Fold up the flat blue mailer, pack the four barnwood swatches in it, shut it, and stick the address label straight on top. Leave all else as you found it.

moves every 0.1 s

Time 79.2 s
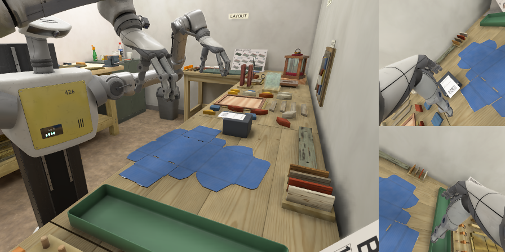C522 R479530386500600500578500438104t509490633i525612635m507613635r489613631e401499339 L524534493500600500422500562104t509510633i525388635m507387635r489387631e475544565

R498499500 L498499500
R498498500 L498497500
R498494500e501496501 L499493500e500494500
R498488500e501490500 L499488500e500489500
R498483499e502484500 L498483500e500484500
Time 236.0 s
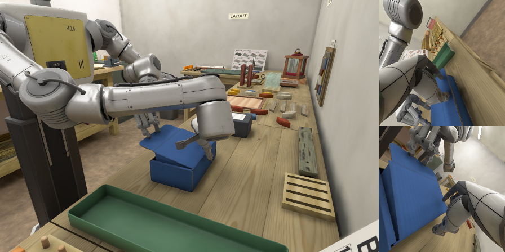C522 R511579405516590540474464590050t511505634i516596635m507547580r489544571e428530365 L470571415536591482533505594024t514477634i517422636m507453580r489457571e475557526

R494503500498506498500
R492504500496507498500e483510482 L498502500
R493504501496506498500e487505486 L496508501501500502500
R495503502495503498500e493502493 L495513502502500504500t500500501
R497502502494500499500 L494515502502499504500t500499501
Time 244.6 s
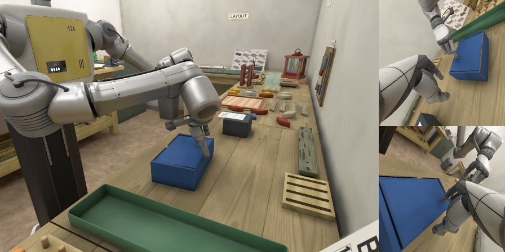C522 R509577405524596515480489597047t511506634i518590636m507547580r489544571e421529355 L513565453524597490460519590024t514477635i517422635m507453580r489457571e466557557

R487467489498513506500i498505500 L518504541488482491500
R482477482498515507500i498506500 L511507543486483488500
R479487475498516507500 L509510543486483488500
R477493472499516507500 L509511543486482488500
R477495472499516507500 L509511543486482488500
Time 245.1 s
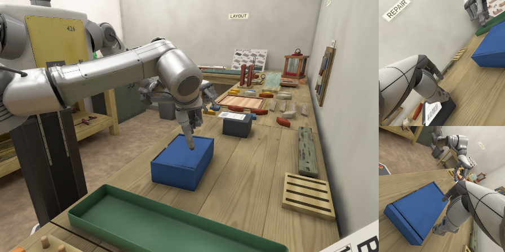C522 R500566394515599506509493599050t511505634i516596636m507547580r489544571e410524342 L522569476546586478441548565024t514477635i517422635m507453580r489457571e437572569

R476496473499515508500 L509511544486482488500
R476496473498515508500 L509513542486482488500
R477496472498516507500 L511522534487483488500
R479496474498515507500e478490484 L511529524489485490500
R487497484499509505500e488491491 L506521511494491494500
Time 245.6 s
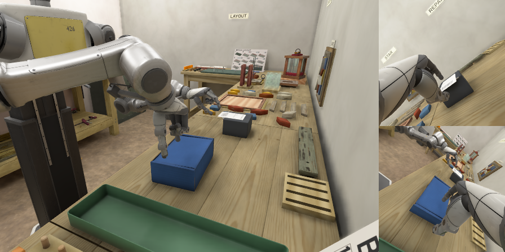C522 R487564379502600500538499592050t511505634i516596636m507547580r489544571e396520331 L529578496568569475438572530024t514477635i517422635m507453580r489457571e406589553

R495499495 L501508502
hold
L499500501500499499500
hold
hold
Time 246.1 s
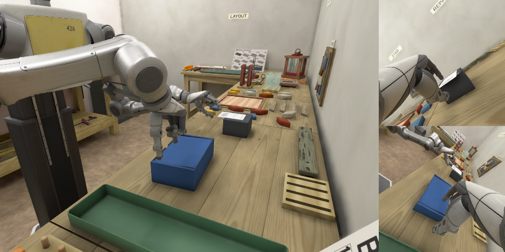C522 R486564378500600500541500591050t511505634i516596636m507547580r489544571e395519330 L530580497571567477439574527024t514477635i517422635m507453580r489457571e402590548

hold
hold
Ri500501500m500500501
Rt499496500i502505500m499500512r500499505
Rt498491500i505511500m498509533r499500526
Rt498487499i507514499m498540549r498529554
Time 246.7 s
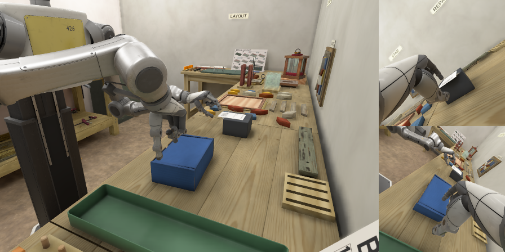C522 R486564377500600500540500591053t511503634i517599636m507547588r489543575e395519330 L530580496571567477439574527024t514477635i517422635m507453580r489457571e402590548

Rt498489499i506509500m500556541r499559553
Rt499493499i504505499m501547519r501559531
Rm502526503r501538506
Rm501514500r501518498
Rr500511499
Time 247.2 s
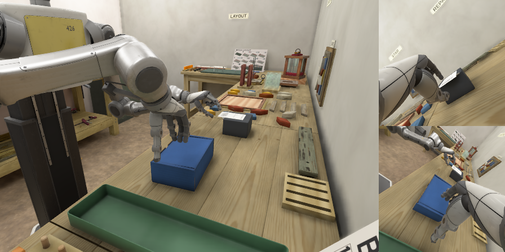C522 R486564377500600500540500591102t509490633i525608636m507608635r489607632e395519330 L530580496571567477439574527024t514477635i517422635m507453580r489457571e402590548

R498501509498500501500t501505501i500501499m500493500r500497499 L502499499t501496500i500502500
R496505526495500505500t501509501i500498499m500489500r500490500 L508499496t501494500i499504500
R494508540492500507500t502511501i500495499m500489500r500489500 L512499495t501494500
R493510545491500508500t502511500i500494499m500492500r500491500 L512499496t501495500i500504500
R494514540491501508500t502510500i500492500m500491500r500491500 L511499496t501495500i500505500
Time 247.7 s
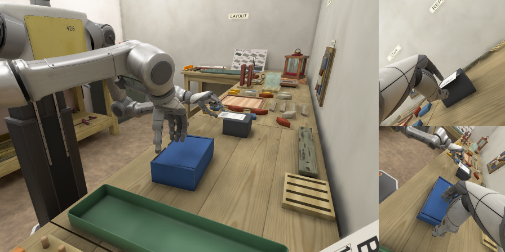C522 R483568392490599490540513591082t511502634i524602636m507598635r489599631e403519335 L535580494571567477439574527015t515471635i516425635m507453580r489457571e407590546

R496523529491501508500t502510500i500491500m500490500r500490500 L510499495t501495500i500505500
R497525517493500506500t502510500i500490500m500489500r500489500 L508499496t501495500i500505500
R498519506t502510500i501490500m500489500r500489500 Lt501495500i500505500
R498513501t502509500i501490500m500489500r500489500 Lt501495500i501505500
R498511500500500500500t502509500i500490500m500493500r500490500 Lt501495500i501505500
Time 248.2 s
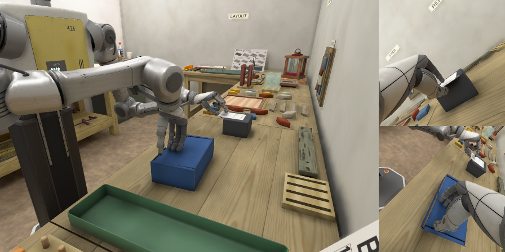C522 R482578400482596480539525589051t513517634i525588636m506581635r489582631e410523341 L538580493571567477439574527004t516463635i517433636m507453580r489457571e411590544

R497514499t501509500i500489500m500495500r500495500 Lt501495500i501505500
R497518497t500499500i500499500m500499500r500498500 L500500499t501496500i500505500
R496520495t500503499i500497500m500497500r500499500 Lt501495500i500505500
Rt500509498i500495500m500497500 Lt501496500i500505500
R495518492t501513497i500494500 Lt500499500i500502500
